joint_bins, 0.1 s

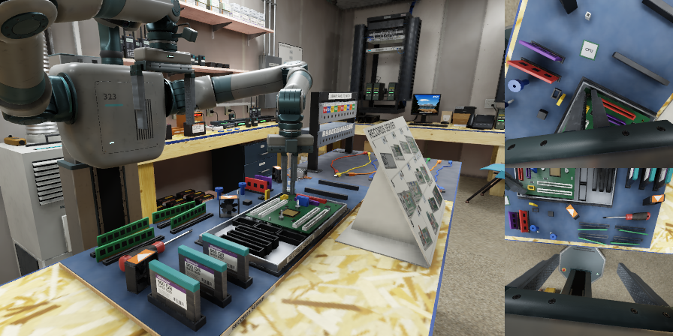R joints 109 19 -72 127 -61 97 -67, 361 -29 255, 0 0 -100, 0 -100 0, 128. L joints 108 48 -115 117 95 -74 14, 540 254 42, 1 0 -100, 78 63 0, 12. Torso joints 634. Camera 993 -475 325, -61 75 -24, 78 63 0

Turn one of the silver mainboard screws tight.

128 128 128 128 128 128 128 255 128 128 128 128 128 128 170 23 128
